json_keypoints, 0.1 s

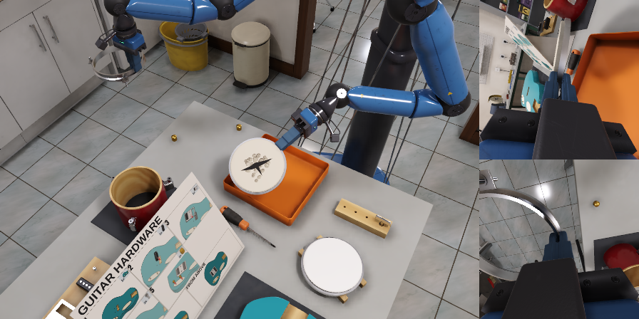R 715 -225 254, 0 0 -100, -57 82 0, 3. L 392 208 179, 91 21 -37, -28 -35 -90, 8. Base. Camera 761 912 1100, -20 -59 -78, -93 36 -3
{"right": {"points": [714.7, -224.9, 374.4, 721.2, -234.3, 254.3, 707.9, -215.0, 254.4]}, "left": {"points": [283.4, 182.4, 222.5, 388.3, 202.7, 166.1, 396.2, 212.5, 191.3]}, "base": [0.0, 0.0, 0.000]}

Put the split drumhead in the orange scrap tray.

{"right": {"points": [713.9, -224.4, 375.0, 719.8, -233.0, 255.1, 708.5, -216.5, 255.0]}, "left": {"points": [248.7, 186.0, 182.4, 357.8, 196.9, 132.7, 364.4, 198.7, 151.5]}, "base": [0.1, -0.2, -0.001]}
